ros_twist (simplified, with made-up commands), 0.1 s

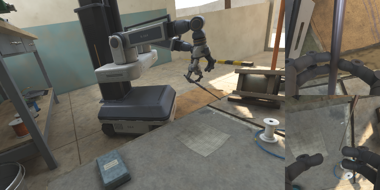R 502 -243 282, 10 2 -99, 77 63 10, 29, tips 0 -23 130, 12 22 131, -12 22 130. L 440 77 113, -11 -7 -99, 92 37 -12, 9, tips 0 16 128, 12 -10 131, -12 -10 131. Camera 468 -1070 537, -34 86 -38, 94 30 -17

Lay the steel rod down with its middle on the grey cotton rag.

right_twist: {linear: {x: -0.080, y: -0.224, z: 0.011}, angular: {x: 0.00, y: 0.08, z: -0.16}}
right_gripper: {position: 0.029}
right_thumb: {thumb_x: 0.000, thumb_y: 0.000, thumb_z: 0.000}
right_index: {index_x: 0.000, index_y: 0.000, index_z: 0.000}
right_middle: {middle_x: 0.000, middle_y: 0.000, middle_z: 0.000}
left_twist: {linear: {x: 0.037, y: -0.232, z: -0.017}, angular: {x: 0.03, y: -0.08, z: -0.16}}
left_gripper: {position: 0.000}
left_thumb: {thumb_x: 0.000, thumb_y: 0.000, thumb_z: 0.000}
left_index: {index_x: 0.000, index_y: 0.000, index_z: 0.000}
left_middle: {middle_x: 0.000, middle_y: 0.000, middle_z: 0.000}
